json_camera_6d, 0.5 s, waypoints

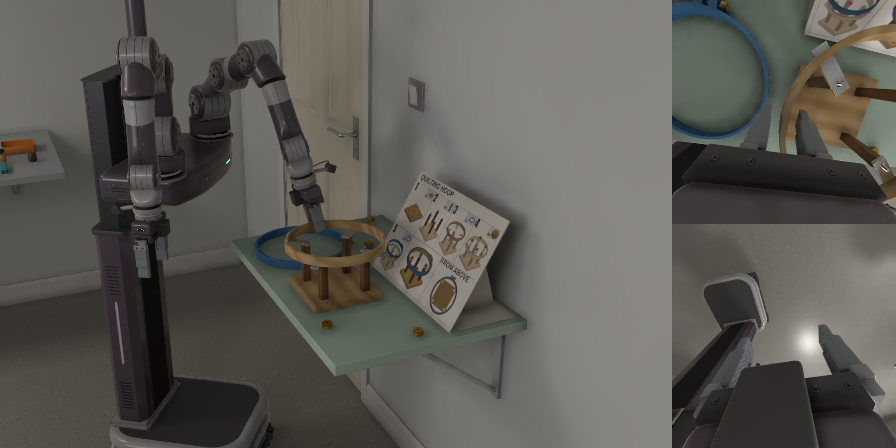R -443 96 1987, 1 93 37, -21 37 -91, 94. L -52 1 2224, 24 87 43, 40 31 -86, 36. Base. Camera 972, -1 -93 -37
{"right": {"position": [-0.443, 0.096, 1.987], "rotation": [0.977, 0.067, -0.201, -0.212, 0.367, -0.906], "gripper": 0.094}, "left": {"position": [-0.052, 0.001, 2.224], "rotation": [0.882, -0.383, 0.274, 0.404, 0.315, -0.859], "gripper": 0.036}, "base": [0.000, 0.000, 0.000]}

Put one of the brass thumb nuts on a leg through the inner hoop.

{"right": {"position": [-0.443, 0.096, 1.987], "rotation": [0.977, 0.067, -0.201, -0.212, 0.366, -0.906], "gripper": 0.094}, "left": {"position": [-0.049, -0.030, 2.220], "rotation": [0.866, -0.388, 0.316, 0.444, 0.304, -0.843], "gripper": 0.039}, "base": [0.000, 0.000, 0.000]}
